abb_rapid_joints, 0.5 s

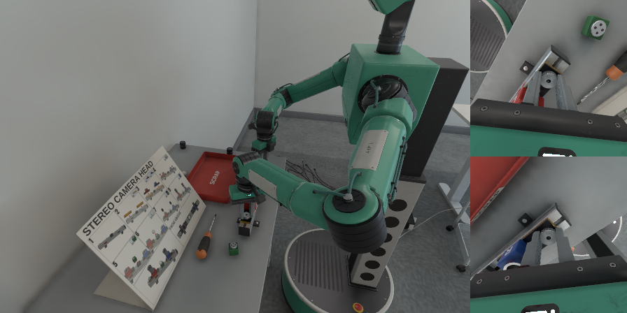R joints 58 14 -82 106 -121 97 118, 442 38 80, 0 0 -100, -50 -86 0, 23. L joints 51 72 -73 119 -110 78 164, 445 373 81, 0 0 -100, 89 45 0, 23. Torso joints 748. Base. Camera 313 1031 744, 21 -82 -54, -97 -25 -1
T_ROB_R: MoveAbsJ [58.0,14.3,-82.1,106.0,-120.6,97.4,117.7], vmax, fine, tool0;
T_ROB_R: g_MoveTo 22.7;
T_ROB_L: MoveAbsJ [51.4,72.2,-73.4,119.2,-110.1,77.8,164.3], vmax, fine, tool0;
T_ROB_L: g_MoveTo 23.0;
Set_torso [747.9];
Set_base [0.0,0.0,0.0];

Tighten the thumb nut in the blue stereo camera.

T_ROB_R: MoveAbsJ [50.9,12.8,-74.6,105.9,-126.2,103.4,164.9], vmax, fine, tool0;
T_ROB_R: g_MoveTo 37.7;
T_ROB_L: MoveAbsJ [54.5,72.6,-77.1,119.4,-110.0,76.5,107.3], vmax, fine, tool0;
T_ROB_L: g_MoveTo 0.0;
